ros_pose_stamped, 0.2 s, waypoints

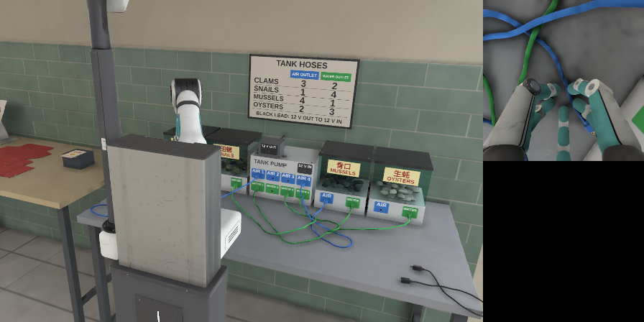R 574 316 16, 8 0 -100, 77 -63 6, 31, tips 0 -22 146, 23 -7 147, 14 19 147, -14 19 147, -22 -7 146. Base. Camera -838 -469 751, 88 32 -34, 35 -94 2
pose: {position: {x: 0.5743, y: 0.3157, z: 0.0155}, orientation: {x: 0.903, y: 0.427, z: 0.035, w: 0.017}}
gripper: {position: 0.0307}
thumb: {thumb_x: 0.0000, thumb_y: -0.0224, thumb_z: 0.1458}
index: {index_x: 0.0232, index_y: -0.0070, index_z: 0.1469}
middle: {middle_x: 0.0141, middle_y: 0.0194, middle_z: 0.1467}
ring: {ring_x: -0.0135, ring_y: 0.0193, ring_z: 0.1466}
little: {little_x: -0.0217, little_y: -0.0069, little_z: 0.1459}
base: {forward: 0.0000, left: 0.0000, turn_left: 0.000}

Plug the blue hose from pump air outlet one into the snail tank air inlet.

pose: {position: {x: 0.5514, y: 0.3041, z: 0.0125}, orientation: {x: 0.910, y: 0.412, z: 0.031, w: 0.020}}
gripper: {position: 0.0342}
thumb: {thumb_x: 0.0000, thumb_y: -0.0273, thumb_z: 0.1477}
index: {index_x: 0.0231, index_y: -0.0078, index_z: 0.1470}
middle: {middle_x: 0.0143, middle_y: 0.0189, middle_z: 0.1470}
ring: {ring_x: -0.0137, ring_y: 0.0196, ring_z: 0.1468}
little: {little_x: -0.0243, little_y: -0.0078, little_z: 0.1473}
